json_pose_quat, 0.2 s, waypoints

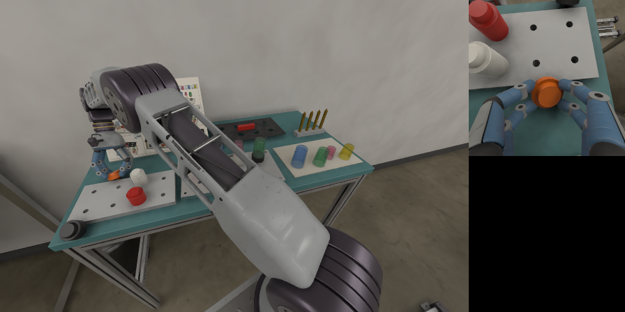R 898 291 27, -42 15 -90, 32 95 0, 35, tips 19 -25 145, 18 27 146, -18 25 146, -18 -24 145. Base. Camera 300 147 467, 66 -39 -64, -51 -86 0
{"arm": {"position": [0.898, 0.291, 0.027], "rotation": [0.226, -0.158, -0.961, -0.039], "gripper": 0.035, "thumb": [0.019, -0.025, 0.145], "index": [0.018, 0.027, 0.146], "middle": [-0.018, 0.025, 0.146], "ring": [-0.018, -0.024, 0.145]}, "base": [0.000, 0.000, 0.000]}

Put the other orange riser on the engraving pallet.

{"arm": {"position": [0.896, 0.290, 0.056], "gripper": 0.021, "thumb": [0.018, -0.019, 0.144], "index": [0.018, 0.014, 0.142], "middle": [-0.018, 0.014, 0.143], "ring": [-0.018, -0.014, 0.143]}}
